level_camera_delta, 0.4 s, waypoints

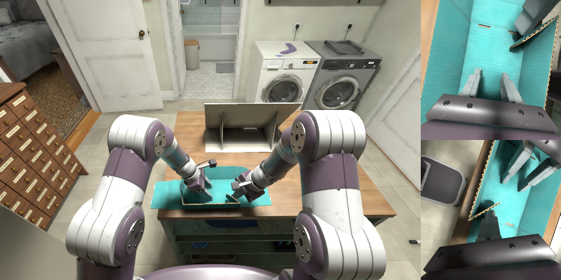R 98 659 376, -41 90 12, -48 -33 81, 0. L -10 683 414, 45 90 2, 3 0 -100, 44. Base. Camera 1562, 0 69 72, 100 0 0

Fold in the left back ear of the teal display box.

R477471482508489499500 L499511499500500501499 B500500500
